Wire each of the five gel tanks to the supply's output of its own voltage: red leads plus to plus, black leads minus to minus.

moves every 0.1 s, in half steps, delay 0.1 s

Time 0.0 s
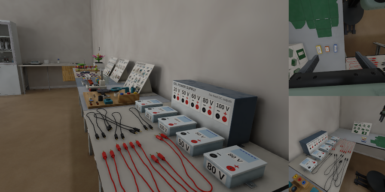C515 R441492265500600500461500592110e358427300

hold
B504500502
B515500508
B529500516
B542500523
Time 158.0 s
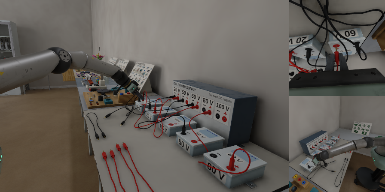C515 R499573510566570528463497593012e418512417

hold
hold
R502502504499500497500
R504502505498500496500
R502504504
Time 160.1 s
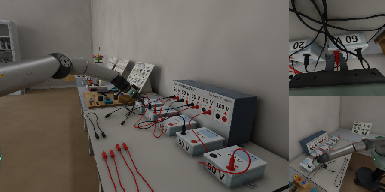C515 R500578511568568528463498593012e418518418

R499518497498500503500
R499510497
R500502500
R500496500
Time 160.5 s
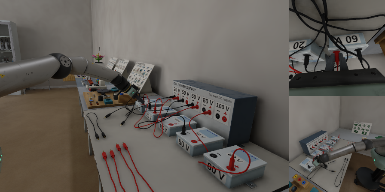C515 R500578511568568528463498593012e418517418

R500494500
hold
R500494500501500498500
hold
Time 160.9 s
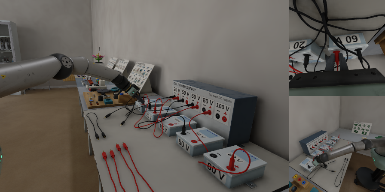C515 R500578511567569528463498593012e418517417

hold
R500494500500500500510
R500494500500500500506
R498494499501500498500
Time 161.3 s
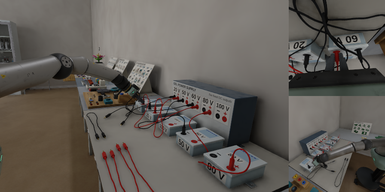C515 R500578511567569528463498593022e419517417

R497504501
R497502501
R495498497
R490490493
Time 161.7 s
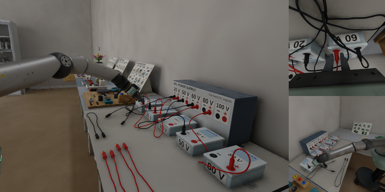C515 R500577511567569528463498593018e417516417

R486484486502502504500
R483482475503506509500
R483482460504510515500
R488486446507512522500
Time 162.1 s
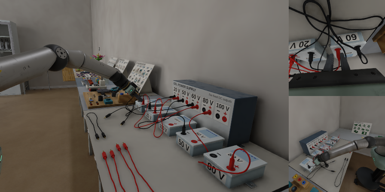C515 R496574507565571527466495594018e413504416

R495492439510516525500
R501496433510520528500
R498498434512520529500
R499496432512518529500
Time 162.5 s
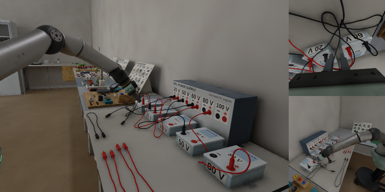C515 R495572493553581526481482596018e416488408

R498496434511518531500
R500496435511518531500
R498496434511518531500
R496500433512518532500
